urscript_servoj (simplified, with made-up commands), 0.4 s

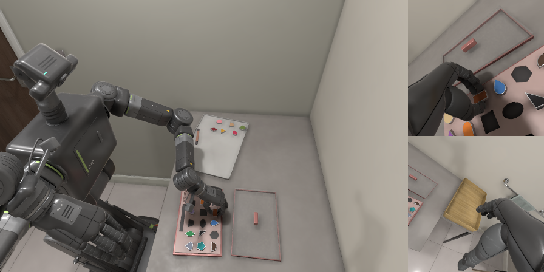R joints 126 74 -66 116 -81 110 -137, 313 -340 498, 0 0 -100, 100 0 0, 96, tips 15 -12 123, 21 106 124, 4 106 125, -13 107 122, -28 104 102. L joints 58 19 -82 95 22 -86 84, 485 22 32, 0 0 -100, -99 -15 0, 21, tips 15 -28 124, 24 -64 126, 6 -64 126, -10 -42 56, -22 -42 51. Torso joints 346. Base. Camera 590 -538 1019, -17 70 -70, 98 19 -4
right: servoj([2.1923, 1.2893, -1.1496, 2.0168, -1.4066, 1.9226, -2.3862])
right: rq_move(0)
right: set_thumb([0.015, -0.012, 0.123])
right: set_index([0.021, 0.106, 0.124])
right: set_middle([0.004, 0.106, 0.125])
right: set_ring([-0.013, 0.107, 0.122])
right: set_little([-0.028, 0.104, 0.102])
left: servoj([1.0110, 0.3275, -1.4275, 1.6666, 0.3869, -1.4946, 1.4745])
left: rq_move(199)
left: set_thumb([0.015, -0.028, 0.124])
left: set_index([0.024, -0.064, 0.126])
left: set_middle([0.006, -0.064, 0.126])
left: set_ring([-0.010, -0.042, 0.056])
left: set_little([-0.022, -0.042, 0.051])
set_torso([0.346])
set_base([0.000, 0.000, 0.0000])

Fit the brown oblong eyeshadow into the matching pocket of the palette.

left: servoj([1.0280, 0.3497, -1.4189, 1.6989, 0.4110, -1.4856, 1.4327])
left: rq_move(153)
left: set_thumb([0.015, -0.017, 0.124])
left: set_index([0.023, -0.075, 0.126])
left: set_middle([0.006, -0.072, 0.126])
left: set_ring([-0.010, -0.041, 0.060])
left: set_little([-0.021, -0.039, 0.054])
set_base([0.000, 0.000, -0.0002])
